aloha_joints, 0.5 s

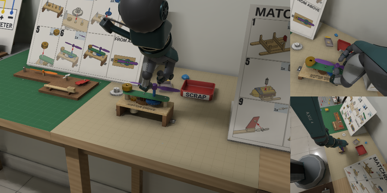R joints 5 81 101 -40 19, 556 -22 82, 8 19 -98, 93 -36 0, 13, tips 17 27 107, 18 67 108, 6 43 74. Torso joints 936. Base. Camera -12 -189 364, 84 28 -46, 33 -94 2
[0.095, 1.407, 1.756, -0.698, 0.340, 0.13, 0.017, 0.027, 0.107, 0.018, 0.067, 0.108, 0.006, 0.043, 0.074, 0.936, 0.000, 0.000, 0.000]

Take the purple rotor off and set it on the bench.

[0.095, 1.447, 1.717, -0.707, 0.385, 0.13, 0.017, 0.027, 0.107, 0.018, 0.067, 0.108, 0.006, 0.043, 0.075, 0.936, 0.000, 0.000, 0.000]
